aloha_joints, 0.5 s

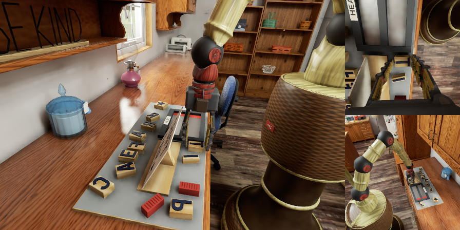R joints -16 30 25 102 0 23 -65, 534 145 42, 0 0 -100, -99 16 0, 58. Torso joints 228. Camera 656 652 396, -7 -89 -45, -100 6 4
[-0.279, 0.515, 0.436, 1.780, 0.000, 0.405, -1.127, 0.44, 0.228]

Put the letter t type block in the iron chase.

[-0.279, 0.515, 0.435, 1.780, -0.003, 0.408, -1.121, 0.29, 0.228]
